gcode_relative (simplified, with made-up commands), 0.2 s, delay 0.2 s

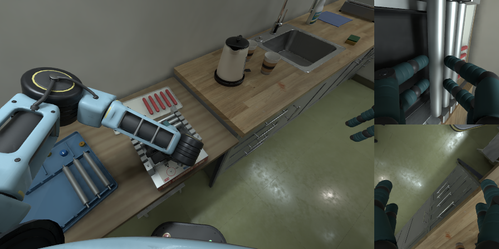R 328 -388 1071, 0 0 -100, 21 98 0, 112, tips 19 -66 131, 19 66 131, -19 66 131, -19 -66 131. L 448 127 828, 59 48 -64, 51 40 76, 19, tips 19 17 130, 19 -18 131, -19 -18 131, -19 17 130. Base. Camera 126 4 1346, 58 5 -81, 8 -100 0

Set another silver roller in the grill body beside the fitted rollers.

T2 G91 G1 X8.9 Y4.8 Z34.1 A-1.2 B1.4 C-2.9 S25.7
T2 M100 (thumb) 0.0 3.9 1.0
T2 M100 (index) 0.0 -2.0 0.0
T2 M100 (middle) 0.0 -2.9 0.1
T2 M100 (ring) 0.0 3.0 0.0
